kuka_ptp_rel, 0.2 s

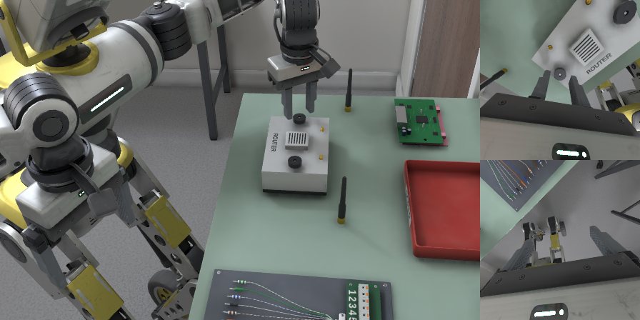R joints 131 60 -96 124 -56 103 -113, 301 -221 213, 0 0 -100, 0 -100 0, 110. L joints 97 81 -83 132 -79 100 -161, 304 300 92, 0 0 -100, -56 -83 0, 38. Torso joints 284. Base. Camera 733 -459 725, -46 60 -66, 82 56 -7

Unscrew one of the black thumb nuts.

L: PTP_REL {A1 -0.25, A2 0.04, A3 -0.08, A4 0.06, A5 -0.24, A6 -0.21, A7 2.47}
